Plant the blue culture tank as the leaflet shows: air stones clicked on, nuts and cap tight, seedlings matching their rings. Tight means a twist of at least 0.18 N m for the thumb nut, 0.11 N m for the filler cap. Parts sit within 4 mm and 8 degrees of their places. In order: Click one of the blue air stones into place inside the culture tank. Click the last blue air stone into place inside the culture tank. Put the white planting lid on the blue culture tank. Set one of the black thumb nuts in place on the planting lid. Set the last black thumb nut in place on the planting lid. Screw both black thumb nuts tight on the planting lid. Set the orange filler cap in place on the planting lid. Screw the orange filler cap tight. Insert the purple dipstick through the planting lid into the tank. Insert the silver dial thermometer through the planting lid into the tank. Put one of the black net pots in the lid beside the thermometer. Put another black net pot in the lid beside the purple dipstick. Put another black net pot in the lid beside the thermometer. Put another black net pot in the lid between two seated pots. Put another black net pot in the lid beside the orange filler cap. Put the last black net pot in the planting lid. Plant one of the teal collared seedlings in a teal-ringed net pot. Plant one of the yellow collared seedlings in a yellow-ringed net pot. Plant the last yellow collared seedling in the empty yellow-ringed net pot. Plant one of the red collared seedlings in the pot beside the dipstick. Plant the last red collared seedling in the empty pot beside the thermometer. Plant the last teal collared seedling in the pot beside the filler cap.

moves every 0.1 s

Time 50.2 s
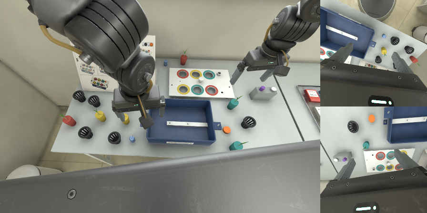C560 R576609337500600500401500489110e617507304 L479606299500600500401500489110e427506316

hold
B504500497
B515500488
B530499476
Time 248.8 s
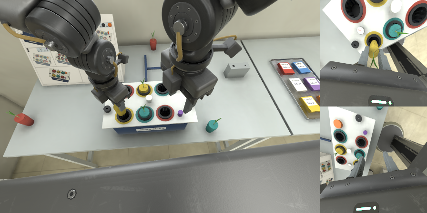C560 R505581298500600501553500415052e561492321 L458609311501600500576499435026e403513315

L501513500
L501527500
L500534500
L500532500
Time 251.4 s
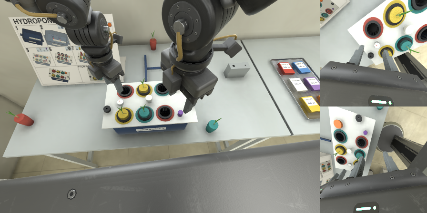C560 R505581298500600500553500415052e561492320 L451609331500600499576499435053e398515314

hold
hold
hold
hold
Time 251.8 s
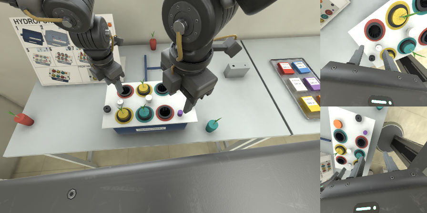C560 R505581298500600501553500415052e561492321 L451611332500600500576500435053e398516315

B504500505
B515500519
B530501535
R496501504 B541501546
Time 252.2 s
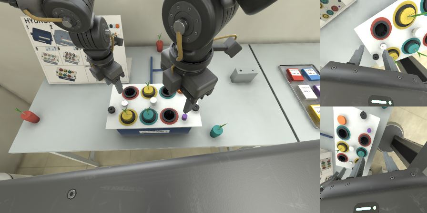C560 R505580299500600501553501415052e559492323 L450610333499600501576501435053e396516317

L496504506 B545501549
B542501548
B532501538
B516500521
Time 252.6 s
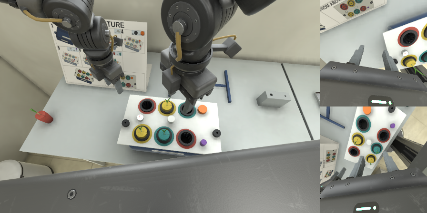C561 R505581297500600500553500415052e561491318 L451612331500600499576499435053e398516313

hold
R504498494 L504497494
hold
hold
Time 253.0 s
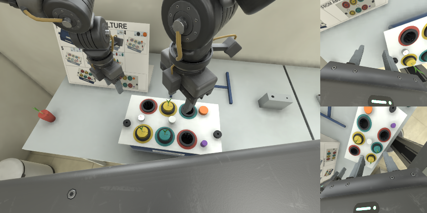C560 R505580298500600501553501415052e560492322 L451610333500600500576500435053e397516316

L498502504
hold
hold
R502499497
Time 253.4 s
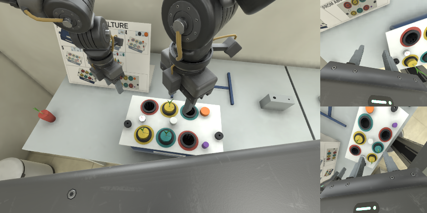C560 R505581298500600500553500415052e561492320 L451611332500600500576500435053e398516315

hold
hold
R502505516501508500506
R506509530502517500500
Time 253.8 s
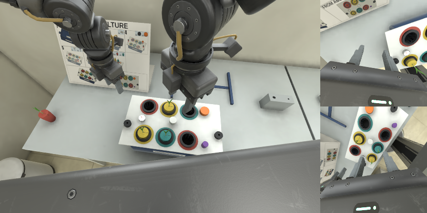C560 R506581300500600501551501414052e561492321 L451611332500600500576500435053e398516315

R510513544503525500500
R512515551504530501500e515514508
R512516555505532501500e513507503
R511516556505533501500e511507503
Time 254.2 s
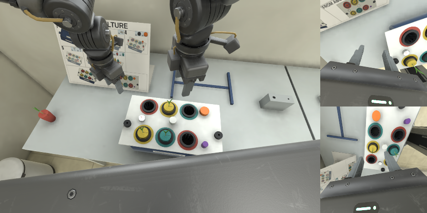C560 R509587318501600505515505401058e567497324 L451611332500600500576500435053e397516315

R511516557505532502500e510512506
R512516557506532502500
R513517557506532503500
R512517557506533503500
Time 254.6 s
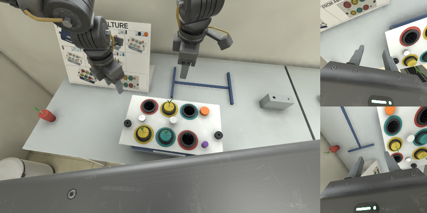C560 R514593340502599511473511404058e571503327 L451611332500600500576500435053e398516315

R512517557505533504500
R511516556505533504500
R511516556506532504500e500519509
R511517556506532505500e496519509
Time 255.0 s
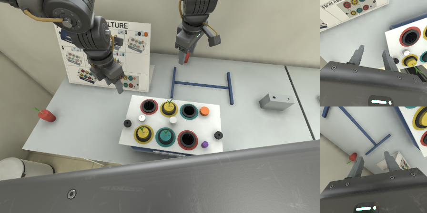C560 R519600362502599516434513426058e572512331 L451611332500600500576500435053e398516315

R511517556506531505500
R511517556506532506500
R511517556506532506500
R511517556506532507500
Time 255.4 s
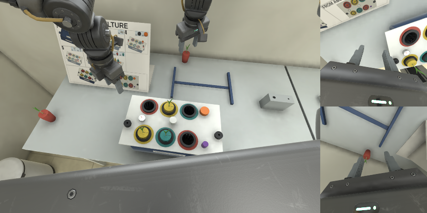C560 R524606383503598521408511462058e569521335 L451611332500600500576500435053e398516315

R510518556507531507500
R510518555507531507500
R509518548506527507500
R507516539505522506500
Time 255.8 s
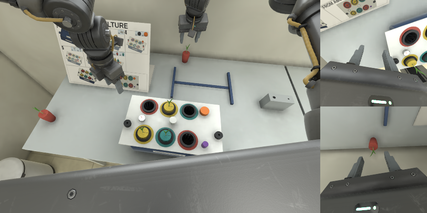C560 R529614404504596527400504502058e562532339 L451611332500600500576500435053e398516315

R504510523503513504500
R501503509502506502500
hold
hold
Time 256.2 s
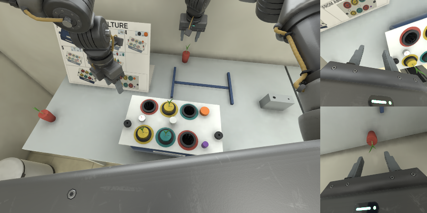C560 R530616410504596529401500514058e559536340 L451611332500600500576500435053e398516315

hold
hold
hold
R499500501
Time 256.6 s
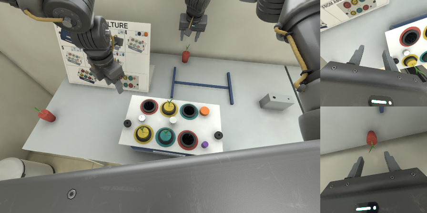C560 R530616410504596529401500514058e559536340 L451611332500600500576500435053e398516315

hold
hold
hold
R500517499
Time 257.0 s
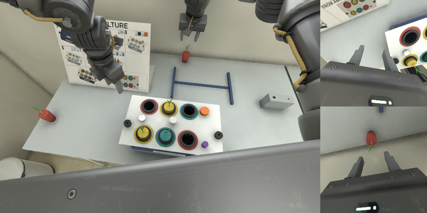C560 R529616410504596529401500514058e559536340 L451611332500600500576500435053e398516315

R501534499
R501545499
R501543501
R500535500
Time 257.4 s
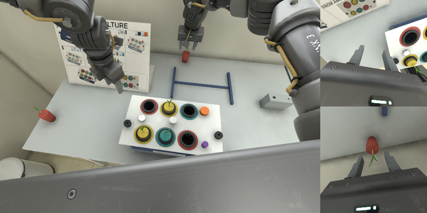C560 R530631410504596529401500514058e558546341 L451611332500600500576500435053e398516315

R500524499
R500512499e498504500
Re499500501
hold
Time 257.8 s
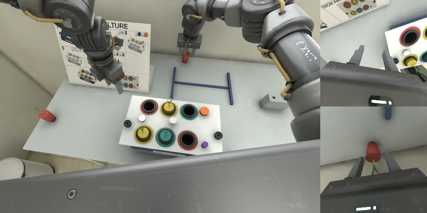C560 R530638410504596529401500514058e557550341 L451611332500600500576500435053e398517315

R500500500500500500464
R500499500
R500500500
hold
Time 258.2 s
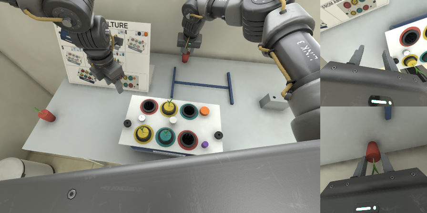C560 R530637410504596529401500514036e557550341 L451611332500600500576500435053e398516315

hold
hold
hold
hold
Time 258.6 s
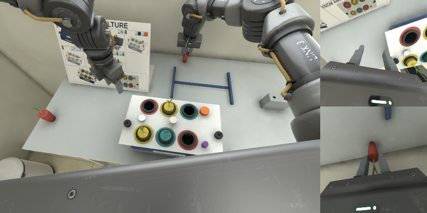C560 R530637410504596529401500514026e557550341 L451611332500600500576500435053e398516315

hold
R500500500500500500493
R500499500500500500504 L498499500
R500490499 L490497499
R499478497 L481495497
R496467487 L475498496
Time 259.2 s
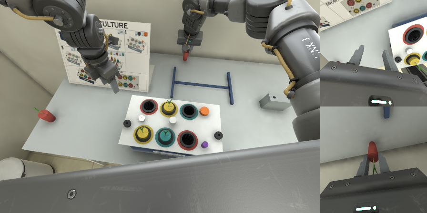C560 R529632409504596529401500514026e558547341 L446610332500600500576500435053e394516313

R491463473500499500500 L476502496
R488463463499495499500e523467495 L484503497
R486466457498488499500e522467494
R485469454497476500500e526469492
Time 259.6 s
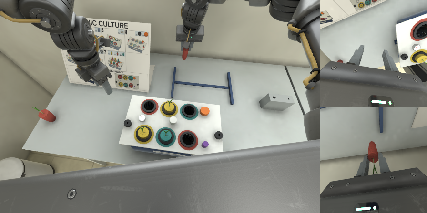C560 R524619395502596529400501503026e567535339 L441611331500600500576500435053e389517311

R483471452496465500500
R483472451497459500500
R481472451498457501500 L500500500
R481473451500457501500
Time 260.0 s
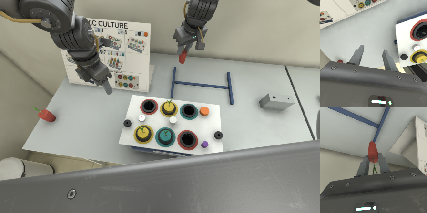C560 R517607377487596524413500451026e578526335 L441611331500600500576500435053e388516311

R481473451501460502500e521479488
R483474451501473502500e512478489
R484475452
R485481456
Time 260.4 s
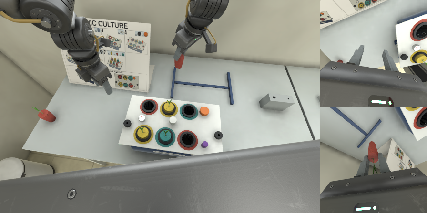C560 R511597358478595520432500427026e583517331 L441611331500600500576500435053e388517311

R488488463
R492495477
hold
hold
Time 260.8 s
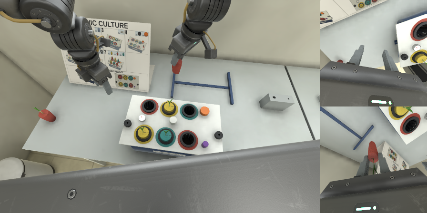C560 R508595350479596520432500427026e582514330 L441611331500600500576500435053e389517311

hold
hold
hold
hold
R500499499
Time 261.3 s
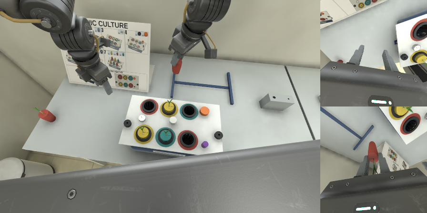C560 R508595350479596520432500427026e582514330 L441611331500600500576500435053e389516311

hold
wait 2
B497500499
B487500495
L500499498 B473500489
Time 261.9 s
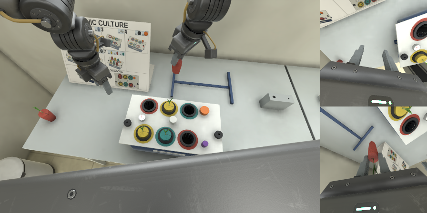C561 R508596350479596519432499427026e582514329 L441611331500600499576500435053e389516310

B459501481
B449501475
R503497494 B442502474
R502498497501500500500 L501498498 B439502474
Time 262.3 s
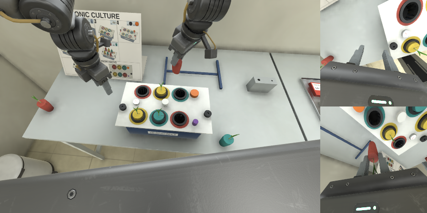C560 R508595350478596520432500427026e581514331 L441610331500600500576500435053e388516312

B439502474
B443502477
B451502481
R499500500 B462501486
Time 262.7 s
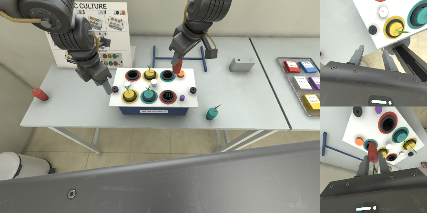C560 R508595350479596520432500427026e582514331 L441610331500600500576500435053e388516312

B475501492
B489501497
L498503504
hold
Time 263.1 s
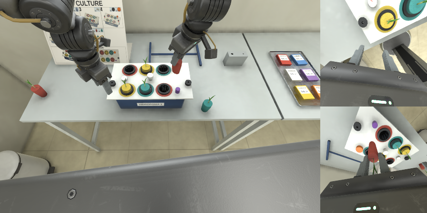C560 R508595350479596520432500427026e581514331 L441610331500600500576500435053e388516312

hold
R501499498
hold
hold
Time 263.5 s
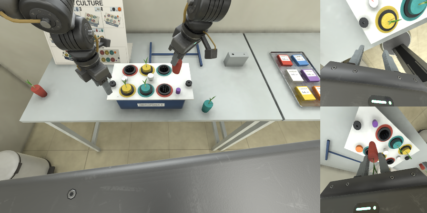C560 R508595350479596520432500427026e581514331 L441610331500600500576500435053e388517312

hold
hold
hold
hold
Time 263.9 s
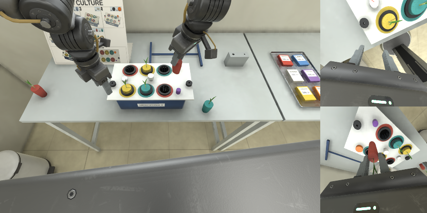C560 R508595350479596520432500427026e582514330 L441611331500600500576500435053e388516311

R499501498504483496500 L486500502500500500505 B500500500
R498503498508466492500 L470501506
R496504498510456489500 L454502510
R495503497510455488500e489493500 L446502511
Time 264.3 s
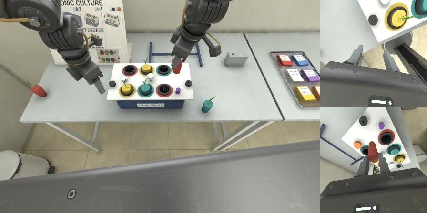C560 R507596350480596520462511408026e580514330 L431611333500600500576500435058e381518308

R495502496510455488500e488491499 L442502511
R497502496510454488500e489492499 L443501511
R497503497510454488500e490495500 L444501511
R497504498509455488500 L444502512
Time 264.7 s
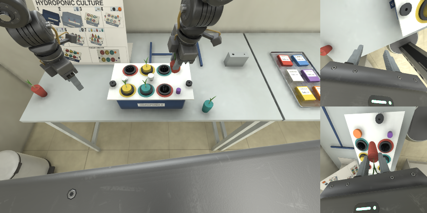C560 R506597349483596522525525407026e576511331 L409612338500600500576499435058e368520299

R497504497509455488500 L443503512
R497503497508455488500e490494499 L443503512e482503483
R497503497508454488500 L443502511
R497503497508454488500 L444502511
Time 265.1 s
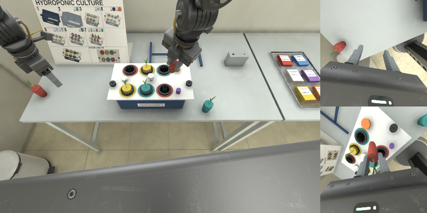C560 R505599347485596523577525442026e572509330 L387613343501600499576499435058e360522292

R497504497508454488500 L443502512
R497503497508455487500e488494499 L443503512
R497503498507455487500 L443504512
R496503497507454487500 L445505512e498511502
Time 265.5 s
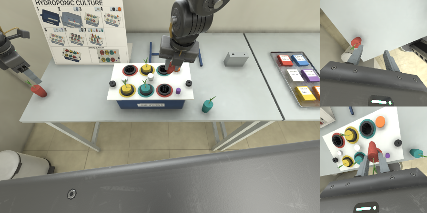C560 R503600346488596524599513500026e567508330 L365614347501600499576499435058e357524290

R497504497506454487500 L451506510e500513505
R498504497506454487500 L461507509e502513507
R498503497506455487500 L477505506
R498503497506455486500e487494498 L491502503
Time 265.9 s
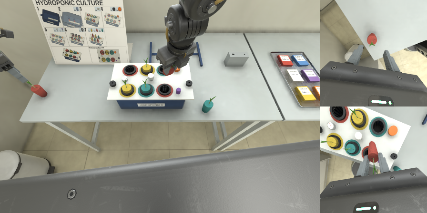C560 R502602345490596525581493559026e564507330 L349616351500600500576499435058e358529292

R497503497505455486500
R497503497505454486500
R497504497505454486500e488495498
R497504497504455486500e487495497 L500500500
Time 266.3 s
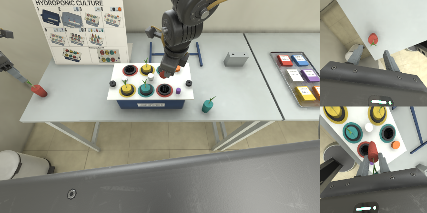C560 R501603344492596526529477593026e558505330 L348617351500600500576500435058e358529293

R497504498504455486500e488495497
R497504497504455486500
R498504497504454486500
R498504497503454485500
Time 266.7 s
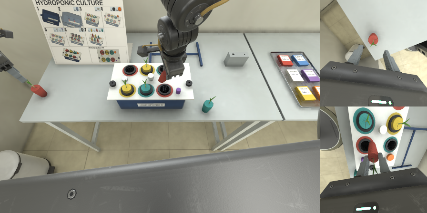C560 R500605343495596527466472590026e554504329 L348616351500600500576500435058e358529292

R498504498503455485500
R497504498503454485500e486495496
R497504498502454485500
R498504498502455485500
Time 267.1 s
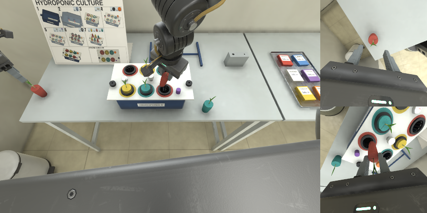C560 R499607342497596528416482551026e549502327 L348616351500600500576500435058e358529292

R499505498502455485500
R500505499502458485500
R500503499501472490500
R500501500500488496500
